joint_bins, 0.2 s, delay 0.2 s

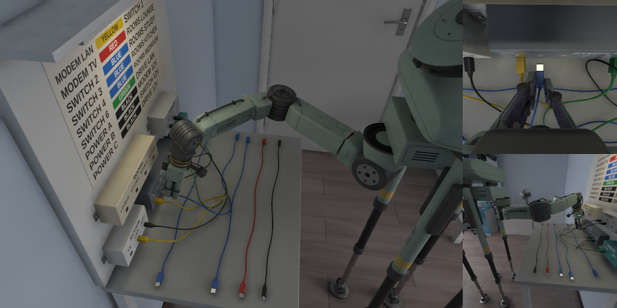R joints 39 99 -84 91 86 -86 53, 834 72 85, 27 0 -96, 0 -100 0, 14. Torso joints 606. Base. Camera 530 758 894, 12 -74 -67, -99 -16 0

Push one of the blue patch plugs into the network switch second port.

126 128 128 124 128 128 126 0 128 128 128 128
